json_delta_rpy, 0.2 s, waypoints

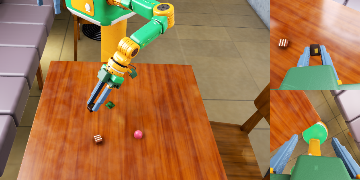R 328 32 1010, 0 0 -100, 0 -100 0, 80. L 453 349 811, 55 -19 -82, -31 -95 1, 23. Camera 917 789 1488, -62 -38 -69, -58 81 8

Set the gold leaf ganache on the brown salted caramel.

{"right": {"position": {"x": 0.0, "y": -0.2, "z": -0.2}, "rotation": {"roll": 0.1, "pitch": 0.0, "yaw": 0.0}}, "left": {"position": {"x": 22.3, "y": 26.0, "z": -1.7}, "rotation": {"roll": 0.4, "pitch": 0.4, "yaw": 9.5}}}
